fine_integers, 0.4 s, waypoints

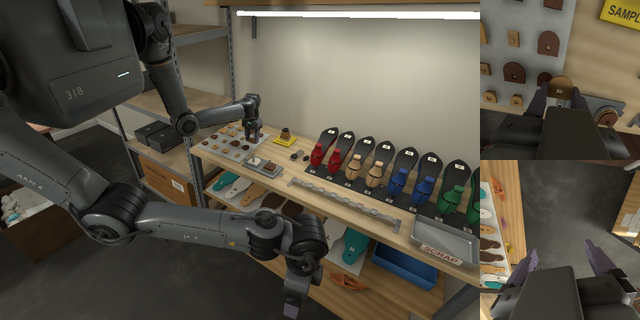R 584 -89 115, 0 0 -100, 0 -100 0, 94. L 237 604 78, -1 0 -100, 97 -24 -1, 46. Base. Camera 577 -374 699, -32 75 -59, 93 36 -4
58398,-8946,11536,31408,3,-3,9400,23724,60445,7765,-24709,-19313,33,4569,0,0,0

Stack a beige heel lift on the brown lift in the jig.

58391,-8980,11537,31411,2,2,9400,34096,49675,9237,-25006,-19002,22,3571,3,-7,2
